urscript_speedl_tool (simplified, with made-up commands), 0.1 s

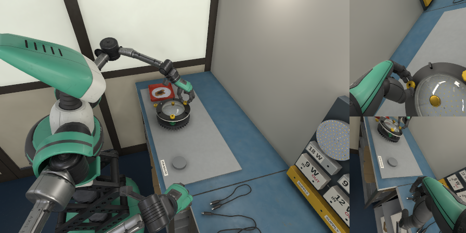R -13 650 290, 1 100 1, 50 -1 87, 30, tips 16 16 107, 16 78 107, 6 43 74, -10 40 66, -21 39 60. L 49 695 905, 0 100 2, -98 0 18, 17, tips 15 -32 123, 24 -63 125, 6 -65 125, -10 -42 60, -21 -40 54. Base. Camera 1605, -1 67 74, 100 1 0

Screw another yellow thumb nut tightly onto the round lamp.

right: speedl(in_tool([0.000, 0.000, 0.000, 0.00, 0.00, 0.00]), a=5)
right: rq_move(176)
right: set_thumb([0.000, 0.000, 0.000])
right: set_index([0.000, 0.000, 0.000])
right: set_middle([0.000, 0.000, 0.000])
right: set_ring([0.000, 0.000, 0.000])
right: set_little([0.000, 0.000, 0.000])
left: speedl(in_tool([-0.006, -0.012, 0.002, 0.02, -0.02, 1.59]), a=5)
left: rq_move(251)
left: set_thumb([0.000, 0.000, 0.000])
left: set_index([0.000, 0.000, 0.000])
left: set_middle([0.000, 0.000, 0.000])
left: set_ring([0.000, 0.000, 0.000])
left: set_little([0.000, 0.000, 0.000])
set_base([0.000, 0.000, 0.00])
